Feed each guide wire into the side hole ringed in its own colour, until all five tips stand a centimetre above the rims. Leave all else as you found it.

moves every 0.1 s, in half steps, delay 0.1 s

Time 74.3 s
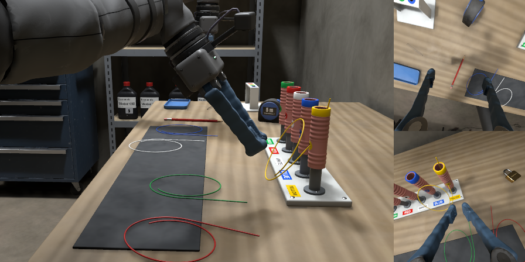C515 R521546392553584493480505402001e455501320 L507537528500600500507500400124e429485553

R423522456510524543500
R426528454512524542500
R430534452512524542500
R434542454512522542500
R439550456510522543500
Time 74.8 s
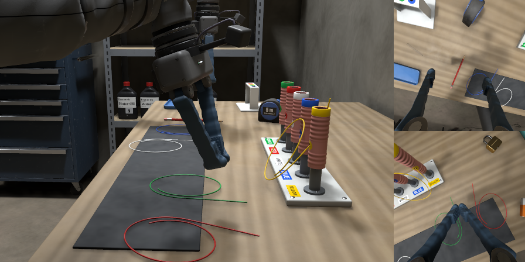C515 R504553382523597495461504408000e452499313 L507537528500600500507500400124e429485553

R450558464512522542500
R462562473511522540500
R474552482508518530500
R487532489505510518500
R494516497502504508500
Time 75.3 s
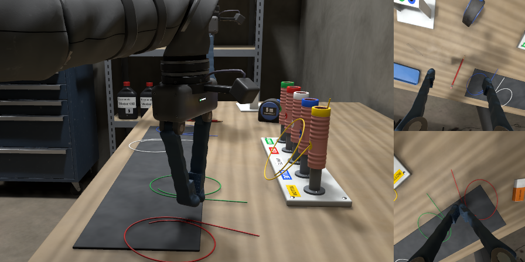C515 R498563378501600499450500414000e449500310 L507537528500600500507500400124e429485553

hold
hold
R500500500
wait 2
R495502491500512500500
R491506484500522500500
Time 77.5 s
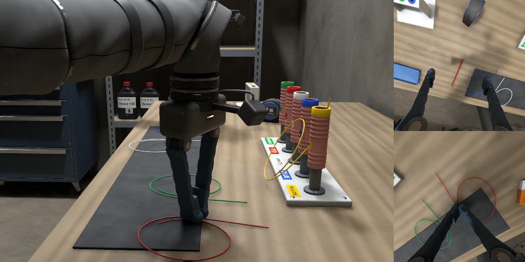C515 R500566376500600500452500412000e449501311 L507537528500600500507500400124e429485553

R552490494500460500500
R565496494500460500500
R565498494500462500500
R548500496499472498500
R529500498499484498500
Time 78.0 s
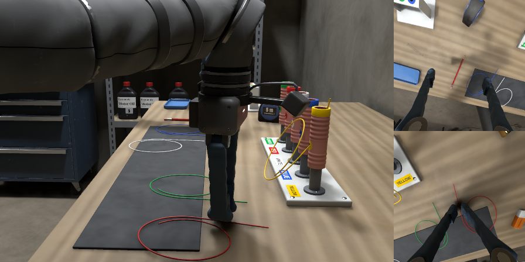C515 R512565375499600500479500402011e452502316 L507537528500600500507500400124e429485553

hold
hold
hold
hold
R502512499
R504522500
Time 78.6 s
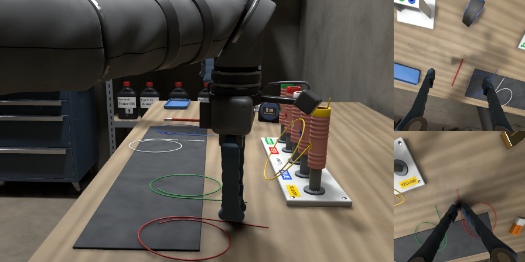C515 R513565375500600500480500402011e453502317 L507537528500600500507500400124e429485553

R500522500
R492516502
R481506503
R475504505
R477502504
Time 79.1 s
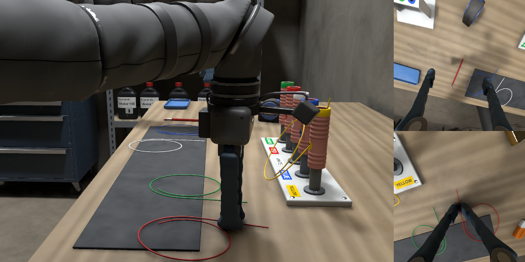C515 R511568376500600500480500402011e452504317 L507537528500600500507500400124e429485553

R483504502
hold
hold
R496504502500500500489
hold
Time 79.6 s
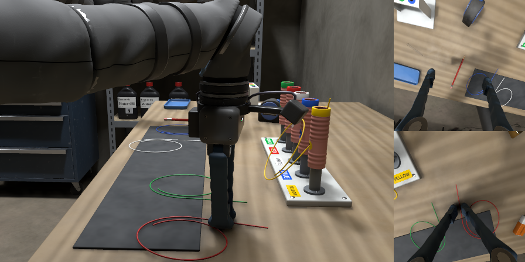C515 R509568376501600500480500402010e451504316 L507537528500600500507500400124e429485553

hold
hold
hold
hold
R502496499
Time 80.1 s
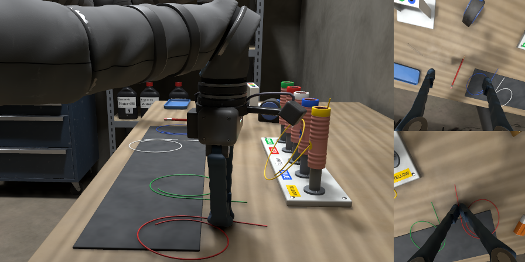C515 R509568376500600500480500402000e451504316 L507537528500600500507500400124e429485553

R500488500
R502458504499500498500
R503418510500498491500
R508384523498496483500
R511374540498494480500e528446505
R517380564496494480500
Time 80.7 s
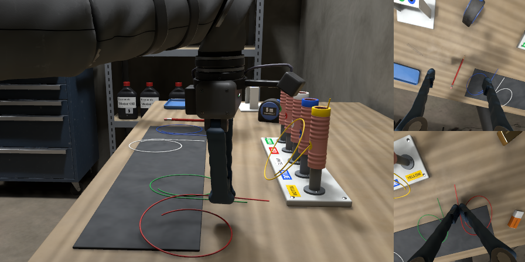C515 R510555378507600499481500402000e454496314 L507537527500600500507500400124e429485553

R521394584497494481500
R525414603496494480500
R526434618497494479500
R530456629497494479500e547486602
R533476635497494479500e541500612
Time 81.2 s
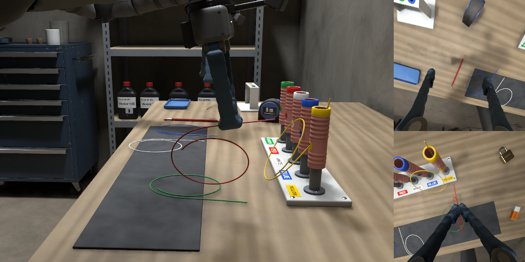C515 R514535398521598497485500401000e464488329 L507537528500600500507500400124e429485553

R534496636498492480500e531514618
R534514636499492478500e522522618
R534532632499494478500e511532615
R532548628499494478500
R533564621499494478500
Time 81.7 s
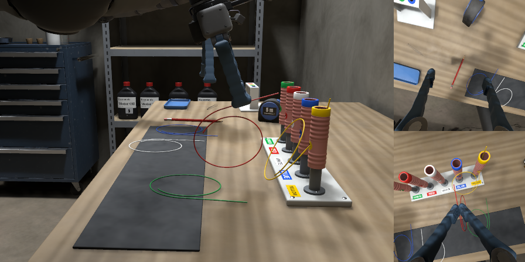C515 R523537428537593496490500400000e470492354 L507537528500600500507500400124e429485553

R532578612498492476500
R530590595498492476500
R526596577499494478500
R519586556501494481500
R513564536
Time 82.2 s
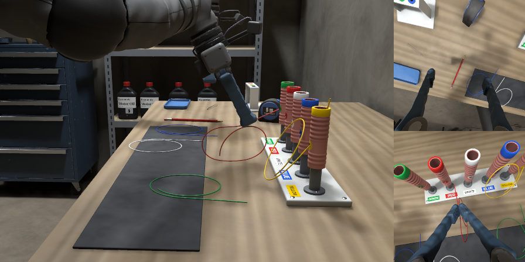C515 R529554448550587496494499400000e466501372 L507537528500600500507500400124e429485553

R508536518502496492500
R504520507
hold
R502504499
hold
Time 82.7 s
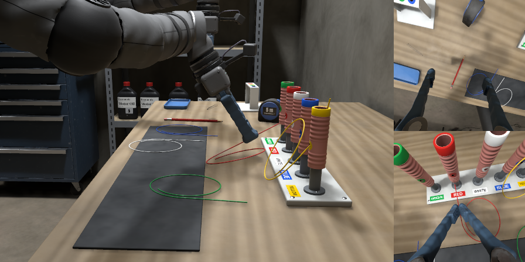C515 R530559450553585498496500400000e465503374 L507537528500600500507500400124e429485553

hold
R507482501
R513468499
R521468500
R522484499
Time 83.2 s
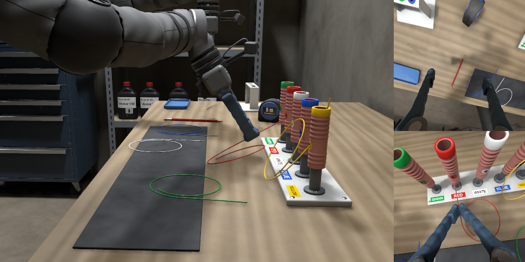C515 R531556450553585498496500400000e465501374 L507537528500600500507500400124e429485553

R524498498
R527500499498500496500
R529494498498500488500
R532488500499500478500
R534484499500500470500
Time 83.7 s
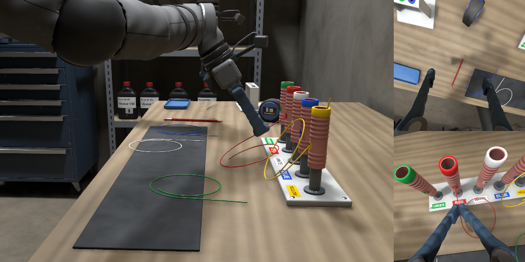C515 R536555450555583497496499400000e466500376 L507537528500600500507500400124e429485553

R536484499500500468500e501500490
R534484499499500466500e501500490
R531482499499500466500
R522486499500500475500
hold
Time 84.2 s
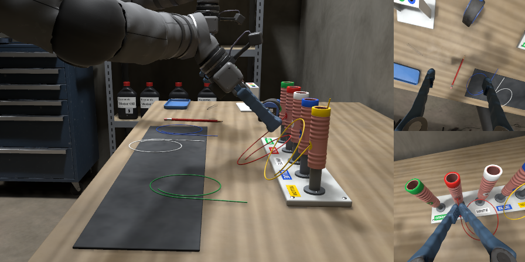C515 R543551450573568496495500400000e466501374 L507537528500600500507500400124e429485553

hold
hold
hold
R502500499500498500513
hold
hold
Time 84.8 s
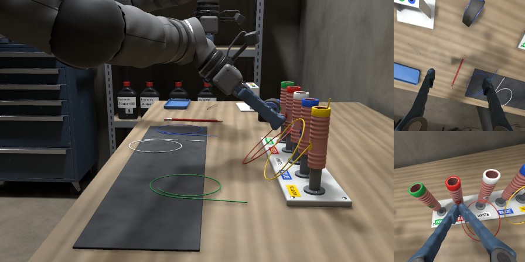C515 R544551449575565497496500400000e466501373 L507537528500600500507500400124e429485553

hold
hold
hold
R492510502
R480526502499502503500
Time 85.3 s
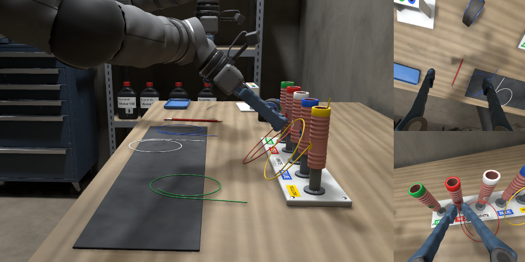C515 R544551449576565497496500400013e466501373 L507537528500600500507500400124e429485553

R467542502
R460548502500500504500
R464542501500500504500
R478526498
hold
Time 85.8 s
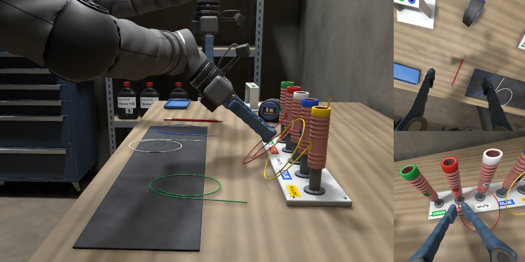C515 R538558450574567497496500400013e463506373 L507537528500600500507500400124e429485553

hold
hold
R500500500500500500487
hold
hold
hold
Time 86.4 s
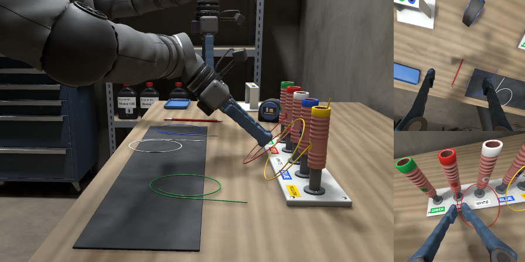C515 R537559450574568496495500400000e463506373 L507537528500600500507500400124e429485553

R503498501
R509490500
R518482499
R522474499
R525472500499500498500e511476503
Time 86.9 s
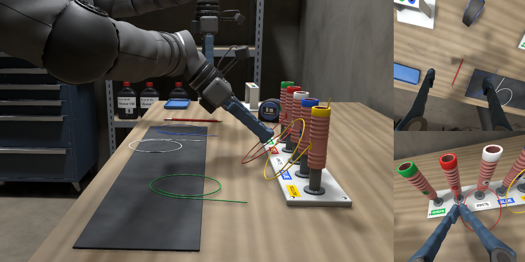C515 R540557450574568497495500400000e464505373 L507537528500600500507500400124e429485553

R527472499
R527474499
R518480499
R509490500
hold
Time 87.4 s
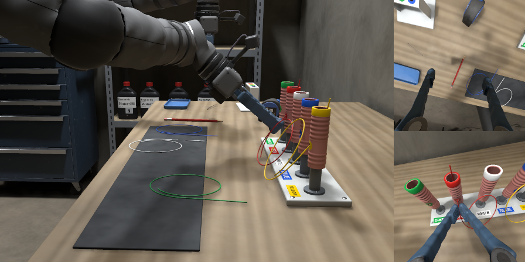C515 R544552449574567496495499400000e465501374 L507537528500600500507500400124e429485553

hold
hold
hold
R500500500500500500515
hold
hold
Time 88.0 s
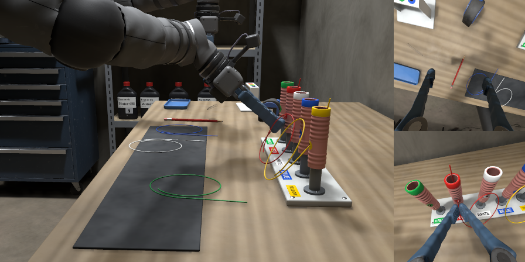C515 R544552449574567496495499400000e465501374 L507537528500600500507500400124e429485553

hold
hold
hold
R496494500
R479480500
R457468496500500504500
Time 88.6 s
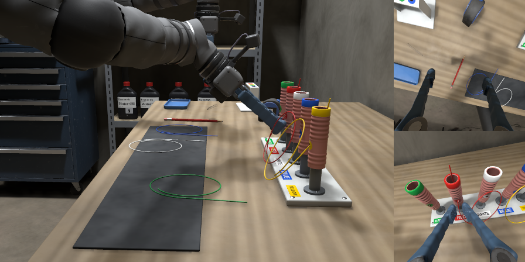C515 R543551449574567496495499400015e466501374 L507537528500600500507500400124e429485553

R427464479500498516500e504504457
R405472456499498528500e504504436
R400484430500496537500
R403498412500496541485
R412508398499498544500
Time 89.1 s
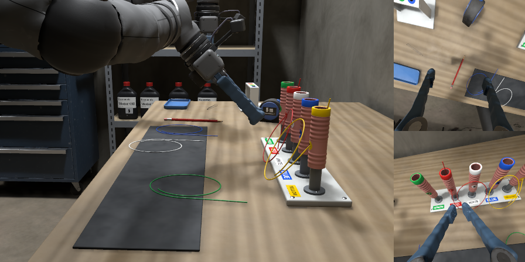C515 R527546442564577498498500400015e466502360 L507537528500600500507500400124e429485553

R418514392499498544500
R420518389496498543500
R424524387496496543500
R425528386497496545500
R430534386499498544500
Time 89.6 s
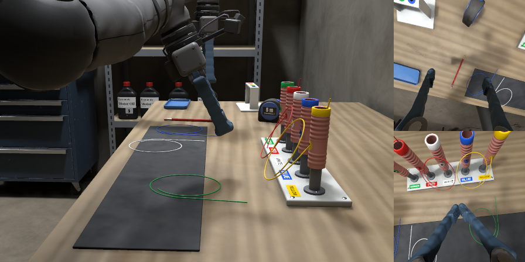C515 R509550417536593499501499400000e462503339 L507537528500600500507500400124e429485553

R433540386499498544500
R437548391499498544500
R444560403499496544500
R454564420499496539500
R469550448499498528500
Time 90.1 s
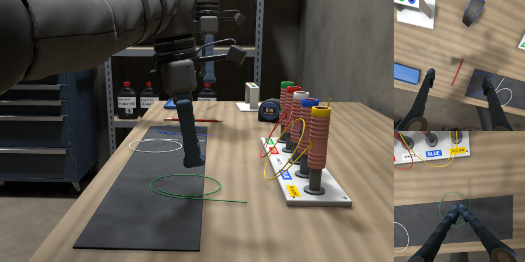C515 R497558398510600500503500400000e455503322 L507537528500600500507500400124e429485553

R484530470
hold
R497504495499500503500
hold
hold
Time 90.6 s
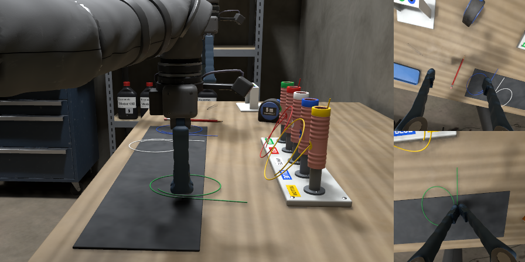C515 R494564392500600500504500400000e454504320 L507537528500600500507500400124e429485553

R500504509500490500500
R497506515500478500500
R496514518500470500500
R496518514500470500500
R498520508500478500500
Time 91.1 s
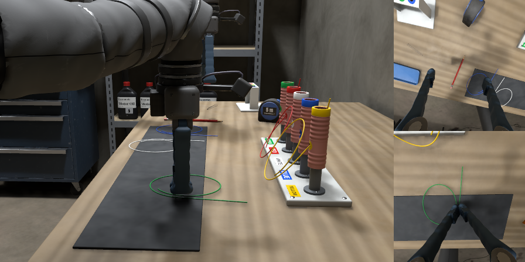C515 R494565394500600500515500401000e454505322 L507537528500600500507500400124e429485553

R500514504
R507508501
R513504499
R525504500e502508512
R533504498
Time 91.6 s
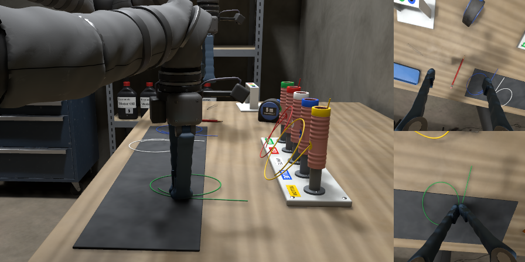C515 R495567395500600500523500403000e454506323 L507537528500600500507500400124e429485553

R533504498499502498500
R529504498
hold
R512500498500504500511
R510494497500516500500
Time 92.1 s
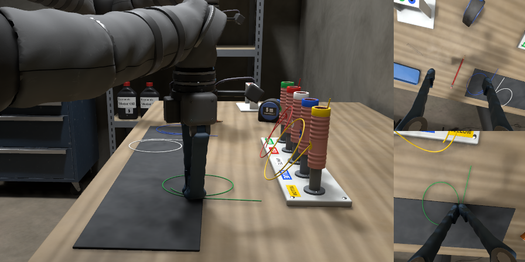C515 R499567395500600500522500403000e455507325 L507537528500600500507500400124e429485553

R514486497500528500500
R531486494499536498500
R551490488499540498500
R565496485500540500500
R565498485502538499500
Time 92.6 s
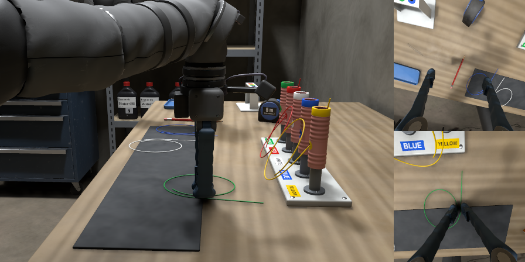C515 R507565393500600499498499400011e457504327 L507537528500600500507500400124e429485553

R547498490502528499500
R528500493
R513498495499508498500
hold
R502500499
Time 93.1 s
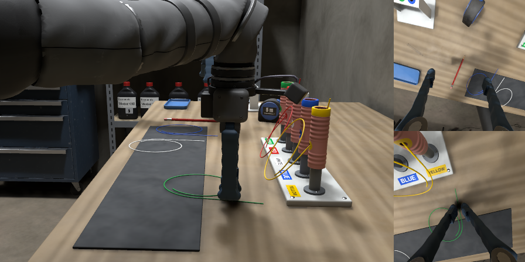C515 R513565392500600500485499401011e459502329 L507537528500600500507500400124e429485553

hold
hold
R503512501500498500500
R505520502500496500500
R501522502
R495516503
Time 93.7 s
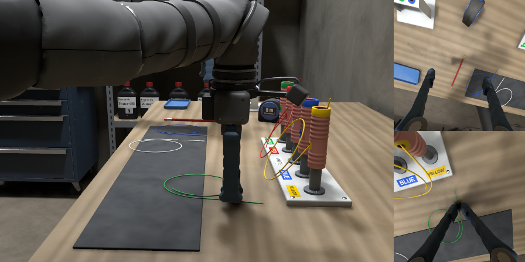C515 R514567392500600499487499401011e459504330 L507537528500600500507500400124e429485553

R483508502
R474504503
R474504503
R480506502
R491506500500498500489
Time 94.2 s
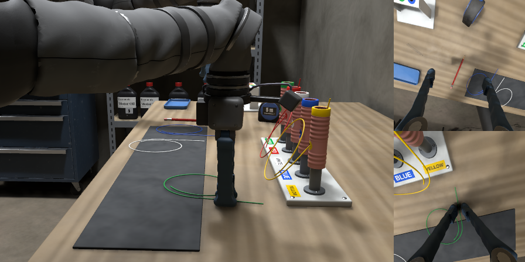C515 R511568393500600500487500401011e458504328 L507537528500600500507500400124e429485553

hold
hold
hold
hold
hold
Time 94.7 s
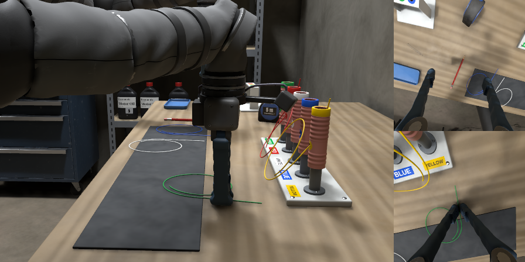C515 R510568393500600500487500401000e457505328 L507537528500600500507500400124e429485553

R499502498
R499494498e497502499
R499478498e501496497
R503438505499500494500
R508398514499498487500
R511376533498498480500
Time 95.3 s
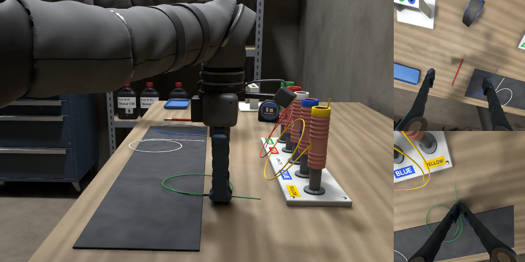C515 R510560393503600499488500401000e458501327 L507537528500600500507500400124e429485553

R513374552498496480500
R518386579498496480500
R522402598498496480500e544448572
R526424614497498479500e542462593
R530444625497498479500e537474608
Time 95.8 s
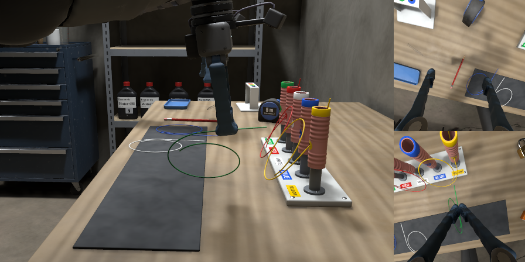C515 R514537409518598498490500400000e467489336 L507537528500600500507500400124e429485553

R532468633497498479500e528486617
R533486637499496478500e518498623
R533506637499496478500e507510624
R533522637499496478500
R532540633499496478500
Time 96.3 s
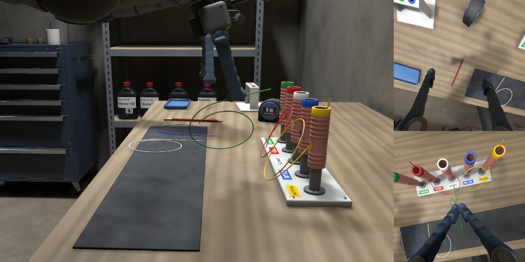C515 R520534434531595497492499400000e471488362 L507537528500600500507500400124e429485553

R534554628501496477500
R533570617501496477500
R531586606501496477500
R528594587499496478500
R524594569500496479500
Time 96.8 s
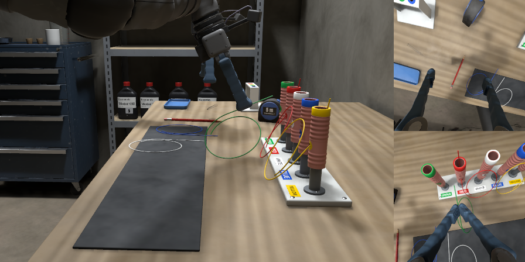C515 R527547459545589496494499400000e466494387 L507537528500600500507500400124e429485553

R518574545500496484500
R511550528502496487500
R507528512
hold
hold
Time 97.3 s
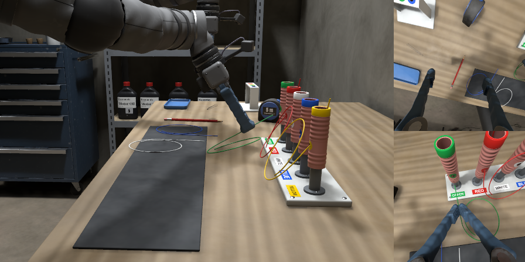C515 R530559468553585497496500400000e462498393 L507537528500600500507500400124e429485553

hold
R500502500
hold
hold
R504482500
R512466500
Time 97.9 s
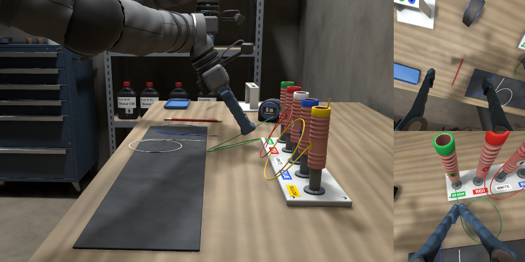C515 R531559468553585498496500400000e462498393 L507537528500600500507500400124e429485553

R520466498
R524482498
R526496497
R526500497499500498500
R529496498499500489500
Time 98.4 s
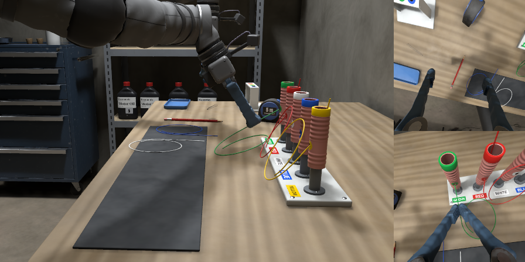C515 R535555467553585498496500400000e462495395 L507537528500600500507500400124e429485553

R531490499499500478500
R533486502500500470500e503498494
R535484501499500466500
R534482499499500466500
R531482499499500466500
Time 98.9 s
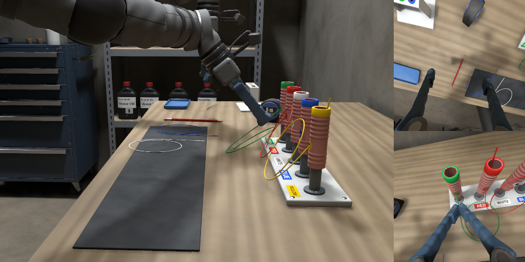C515 R541553467566575497496499400000e463495394 L507537528500600500507500400124e429485553

R522486499
R512492500499500487500
hold
hold
hold
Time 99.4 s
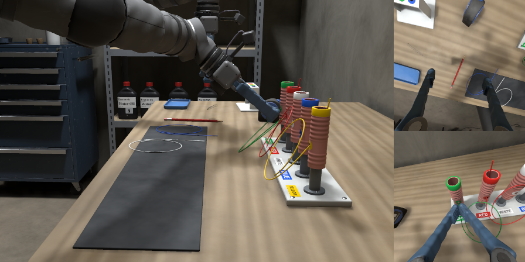C515 R545551467575565496495500400000e463495394 L507537528500600500507500400124e429485553

hold
hold
R502502499
R504502498
hold
hold
R502500499500500500513
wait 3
R497504499
